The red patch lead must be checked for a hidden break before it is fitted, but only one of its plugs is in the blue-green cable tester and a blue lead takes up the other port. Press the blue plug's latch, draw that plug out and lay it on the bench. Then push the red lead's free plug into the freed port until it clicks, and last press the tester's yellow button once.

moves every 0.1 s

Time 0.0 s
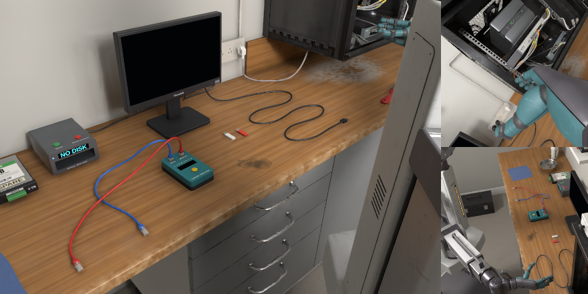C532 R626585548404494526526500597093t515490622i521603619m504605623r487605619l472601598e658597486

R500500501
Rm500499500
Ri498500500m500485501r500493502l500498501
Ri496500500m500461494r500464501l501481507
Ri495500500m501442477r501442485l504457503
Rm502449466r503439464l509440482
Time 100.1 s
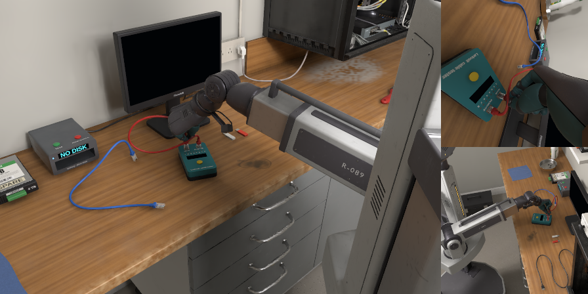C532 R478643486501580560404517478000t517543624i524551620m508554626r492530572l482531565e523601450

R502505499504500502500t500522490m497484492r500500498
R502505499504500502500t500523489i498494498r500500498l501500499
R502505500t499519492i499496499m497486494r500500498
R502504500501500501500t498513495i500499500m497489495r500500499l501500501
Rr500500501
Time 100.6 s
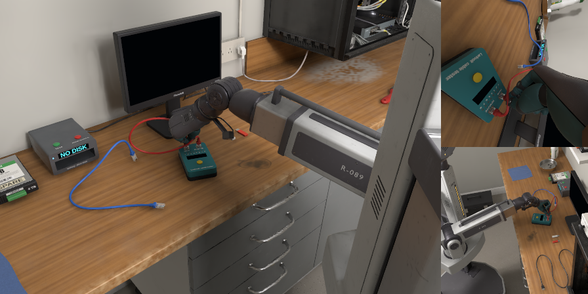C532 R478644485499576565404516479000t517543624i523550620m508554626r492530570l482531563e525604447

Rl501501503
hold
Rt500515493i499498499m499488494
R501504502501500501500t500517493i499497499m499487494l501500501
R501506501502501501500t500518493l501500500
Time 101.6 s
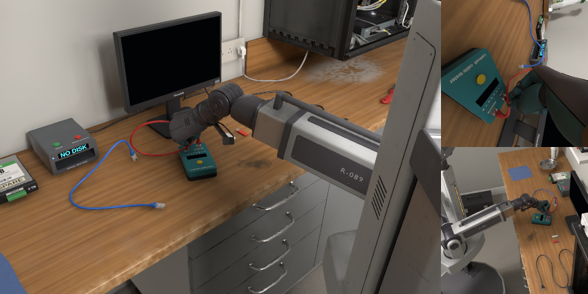C532 R478646484498574568403515481000t516542624i523551620m506553625r492530572l482531565e525606445

Rt501516493i500498499m500489494
Rt501517493i499497499m500488494
Rt501519492m499487494r500500499
hold
Rt501521491i499495498m498486493r500500498l501500499
R501505502t502522490i499495498m499486493
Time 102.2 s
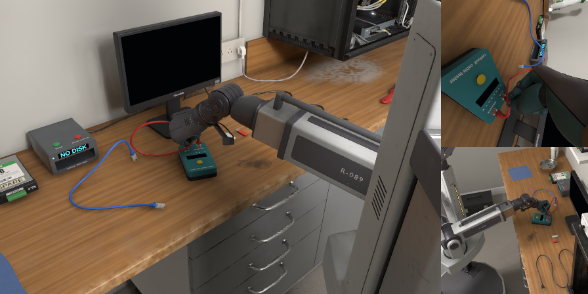C532 R478646484498574568403515481000t516542624i523550620m506553625r492530572l482531565e525606445

R501501502t502524490m498485493r500500498
R502499502t501525488i498494497m497484492r500500498l501500499
R502497501t499519492i499496499m496487494
R502497501t498513495i499499500m497489495r500500499l501501501
Rt500513495r500500501l501501502
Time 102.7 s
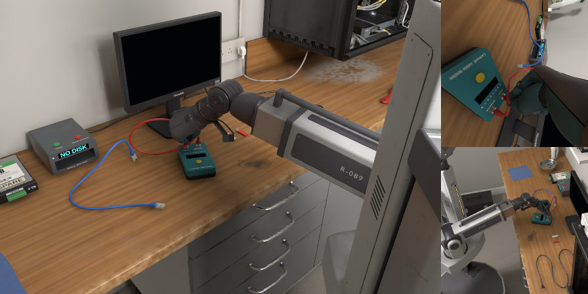C532 R478644485498574567403516480000t516543624i523550620m507554626r492530570l482531563e525604445

R501499501
Rr500500501l501500502
Rr500500501l501500502
R501500500501500501500
R499500496501496501500
R496499492500492501500
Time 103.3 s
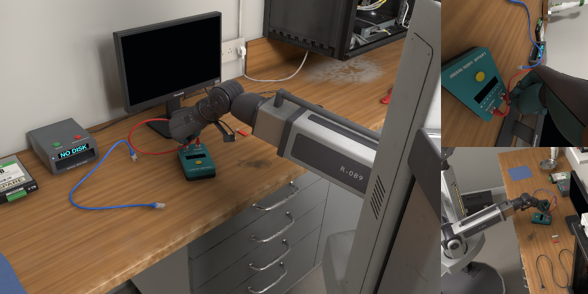C532 R477644483496574567404516477000t517543624i523551620m508554626r492530573l482531565e526604445

R494499488500489501500
R493499487500487501500
R493500486500487501500
R493500486500487501500
R493501486500487501500
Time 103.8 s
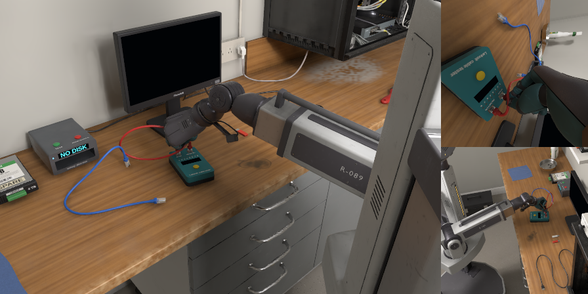C532 R473644476481574565412516456000t517543624i523551620m508554626r492530573l482531565e526604444

R493501487500487501500
R494502490500489501500
R496503493499492501500
R499503497499496501500
R500502499
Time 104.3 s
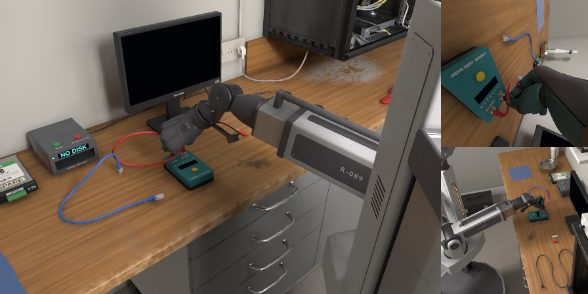C532 R470645472472574561419516444000t517543624i523551620m508554626r492530573l482531566e525605445

hold
hold
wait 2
Rt499508496i500501500m498492495r500500501l500501502
Rt498499498i501506502m499501498r499501503
Rt498492498i501510502m500508499l500501502
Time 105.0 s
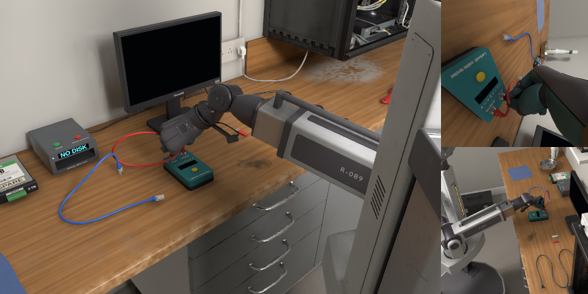C532 R470645471472574561419516444000t516543622i523553621m507556625r491530575l482532567e525605444

Rt498490499i501509502m500506497r500501503l500501502
Rt500490500i501508502m498505497r500501503l500501502
Rt501493499i500506501m498501498l500501502
Rt502494500i500506501m499500500r500500501l500500503
Rl500500503
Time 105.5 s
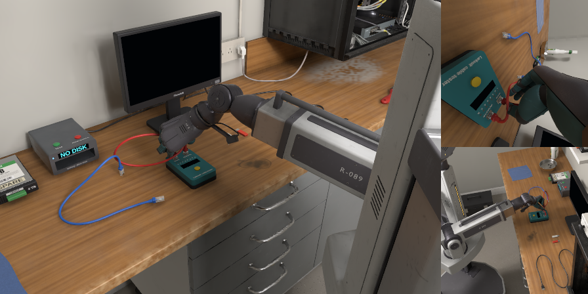C532 R470645471472574561419515444014t514533621i523561623m506562622r491532578l482532569e525605444

hold
Rl501501502
Rt503498501i501502500
hold
Rt502505499i500498500m500497499r500500498l500500499
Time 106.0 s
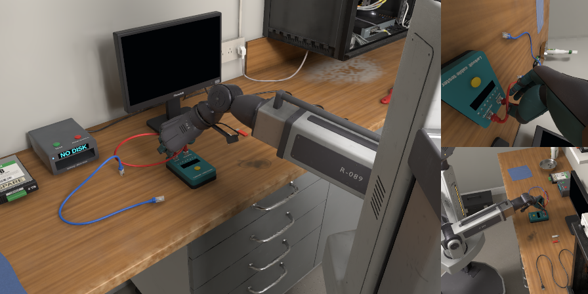C532 R470645471472574561419515444014t514533621i524562622m506561623r491531579l482532571e525605444

Rt502508498i500496499m500496498r500499497l501499498
R502497502t502506499i500497500m500497499
R502492501500500500500t502501500i500501500m500502500r500500499l501500500
R502487500t501496500i500505500m500507501r500500501l500501501
R502485499t500497500i500503500m500505501
